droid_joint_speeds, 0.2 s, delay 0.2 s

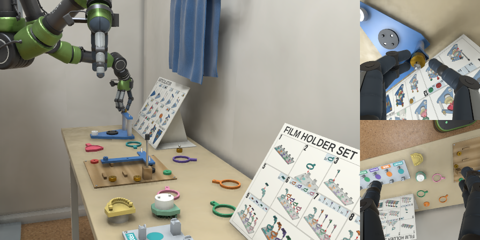R joints 38 -4 135 -35 -105 -138, 301 -470 392, 0 1 -100, 14 99 1, 126, tips 0 -75 146, 12 74 147, -12 74 147. L joints 18 12 69 -19 -48 -148, 552 399 120, -4 -3 -100, 75 66 -5, 29, tips 0 23 144, 12 -23 146, -12 -23 146. Torso joints 831. Base. Camera 149 -1443 481, 34 91 -22, 94 -35 3

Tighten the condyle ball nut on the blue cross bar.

[0.00, 0.00, 0.00, 0.00, 0.00, 0.00, 0.00, 0.000, 0.000, 0.000, 0.000, 0.000, 0.000, 0.000, 0.000, 0.000, -0.10, 0.30, -0.42, -0.45, -1.09, 1.95, 0.74, 0.000, 0.000, 0.000, 0.000, -0.005, 0.000, 0.000, 0.000, 0.000, 0.000, 0.000, 0.000, 0.00]
